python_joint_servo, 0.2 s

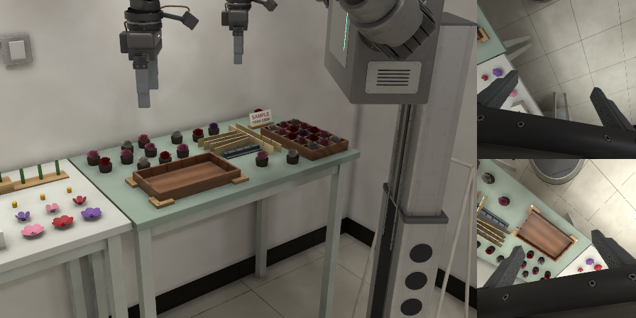R joints 123 18 -98 131 -70 25 -152, 375 -108 435, 0 0 -100, 5 100 0, 102. L joints 129 30 -129 93 -72 32 146, 555 305 453, 0 0 -100, 0 100 0, 110. Torso joints 935. Base. Camera 400 1273 738, -2 -91 -40, -100 2 1
right.servo_j([2.152, 0.314, -1.711, 2.281, -1.229, 0.444, -2.653])
right.gripper.move(0.102)
left.servo_j([2.259, 0.526, -2.245, 1.623, -1.257, 0.566, 2.556])
left.gripper.move(0.110)
torso.move(0.935)
base.move(0.000, 0.000, 0.000)

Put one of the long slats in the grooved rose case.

right.servo_j([2.126, 0.372, -1.748, 2.307, -1.237, 0.402, -2.522])
right.gripper.move(0.070)
